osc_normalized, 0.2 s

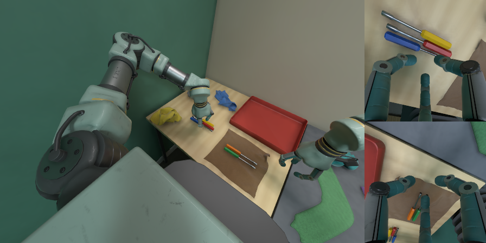R 492 -176 106, 0 0 -100, -99 16 0, 40, tips 0 -28 147, 24 14 147, -24 14 146. L 491 242 70, 22 -5 -97, 78 -59 21, 36, tips 0 26 147, 23 -13 146, -23 -13 146. Base. Camera 86 49 590, 49 41 -77, 64 -77 0

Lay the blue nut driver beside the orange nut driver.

[0.000, 0.000, 0.000, 0.000, 0.000, 0.000, 0.44, 0.000, 0.000, 0.000, 0.000, 0.000, 0.000, 0.000, 0.000, 0.000, 0.003, 0.079, -0.038, -0.051, -0.022, 0.219, 0.49, 0.000, 0.000, 0.000, 0.000, 0.000, 0.000, 0.000, 0.000, 0.000, 0.000, 0.000, 0.000]
